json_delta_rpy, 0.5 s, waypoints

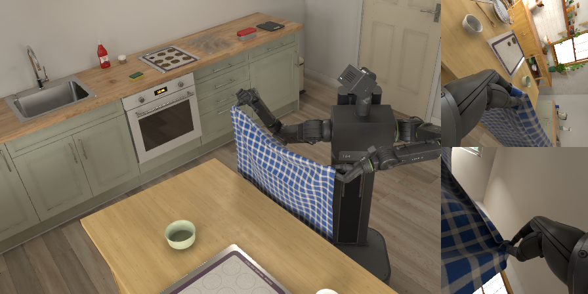R 74 -560 1273, 83 -56 -8, 39 47 79, 0, tips 14 33 103, 14 46 104, 5 38 53, -8 36 47, -18 35 43. L 469 -162 1216, -34 -94 5, -76 30 57, 0, tips 12 -35 105, 15 -44 106, 5 -38 53, -9 -36 47, -18 -35 43. Camera 1780 -265 2217, -81 -19 -56, -16 98 -10

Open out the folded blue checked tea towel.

{"right": {"position": {"x": -0.7, "y": 1.1, "z": -0.8}, "thumb": {"thumb_x": 0.2, "thumb_y": 8.4, "thumb_z": -3.1}, "index": {"index_x": 1.0, "index_y": -8.0, "index_z": -3.2}, "middle": {"middle_x": 0.0, "middle_y": 0.1, "middle_z": 0.0}, "ring": {"ring_x": -0.1, "ring_y": 0.1, "ring_z": -0.2}, "little": {"little_x": 0.3, "little_y": 0.0, "little_z": 0.3}}, "left": {"position": {"x": 0.4, "y": -0.4, "z": 0.3}, "thumb": {"thumb_x": 2.5, "thumb_y": -18.6, "thumb_z": -7.6}, "index": {"index_x": 2.2, "index_y": 17.5, "index_z": -7.9}, "middle": {"middle_x": 0.0, "middle_y": 0.0, "middle_z": -0.1}, "ring": {"ring_x": -0.1, "ring_y": -0.2, "ring_z": -0.1}, "little": {"little_x": 0.3, "little_y": 0.0, "little_z": 0.0}}}
